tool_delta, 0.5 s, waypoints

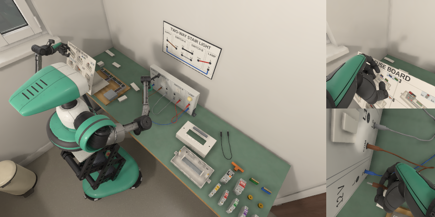R -107 1037 1019, -26 47 85, 33 86 -38, 1, tips 18 34 106, 19 56 108, 7 45 62, -10 43 56, -22 42 51. L -676 802 1100, 57 78 25, 21 16 -96, 13, tips 17 -27 106, 17 -67 107, 7 -43 74, -10 -40 66, -22 -39 60. Base. Camera 1146, 2 80 59, 100 -2 0

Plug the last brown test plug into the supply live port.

R520499509500500502499t501506497i501495497m500500500r500500500l501499501 L500500500500500500501t500500499i500500500m500500500r500500499l500500500 B500500500
